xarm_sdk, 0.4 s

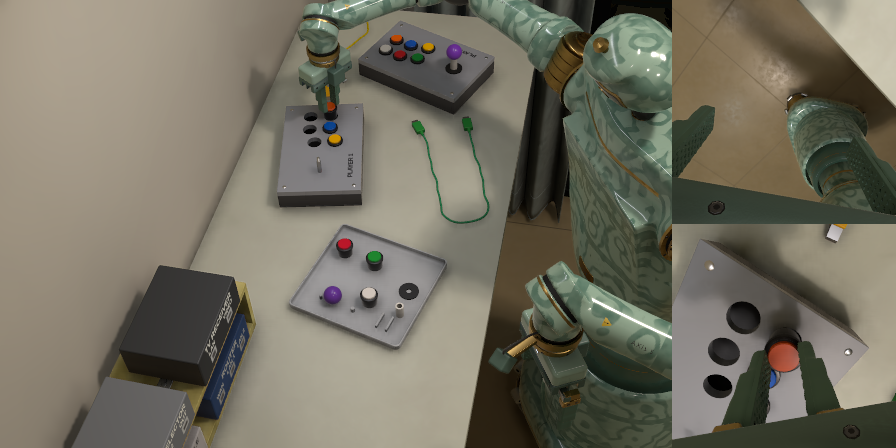R 511 -553 91, 1 0 -100, -88 -48 -1, 24. L 409 338 269, 0 0 -100, 0 -100 0, 110. Base. Camera 786 951 1426, -11 -65 -75, -96 26 -8
right.set_servo_cartesian([510.9, -553.2, 90.9, -179.6, 0.0, -61.4])
right.set_gripper_position(188)
left.set_servo_cartesian([408.8, 337.9, 268.9, 180.0, 0.0, 0.1])
left.set_gripper_position(850)
base.move(0.0, 0.0, 0.0)

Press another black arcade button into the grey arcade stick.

right.set_servo_cartesian([510.8, -552.9, 68.7, -179.5, -0.1, -61.4])
right.set_gripper_position(108)
left.set_servo_cartesian([408.7, 338.3, 268.9, 180.0, -0.1, 0.1])
